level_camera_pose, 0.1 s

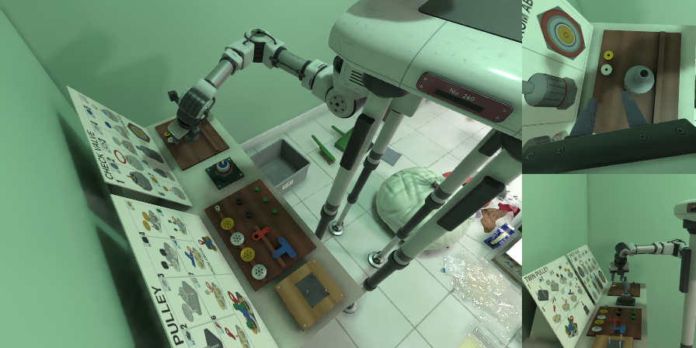R -278 661 653, -42 86 30, 59 0 81, 42. Base. Camera 744, -1 80 60, 100 1 0
R431665413458586530559500581042 B500500500

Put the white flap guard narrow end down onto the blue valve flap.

R422668419466586538575500566042
